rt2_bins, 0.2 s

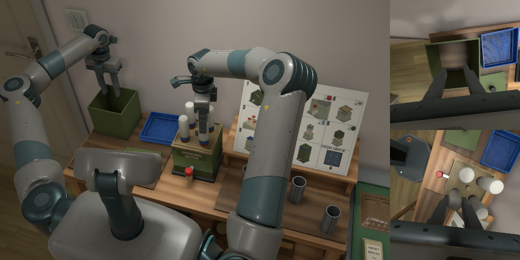R 585 32 254, 0 1 -100, 96 28 0, 35. L 696 467 198, 0 0 -100, 6 -100 0, 46. Base. Camera -257 -295 1175, 64 27 -72, 35 -94 -4

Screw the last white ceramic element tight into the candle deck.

0 128 128 128 128 126 68 199 128 128 128 128 128 128 164 128 128 128
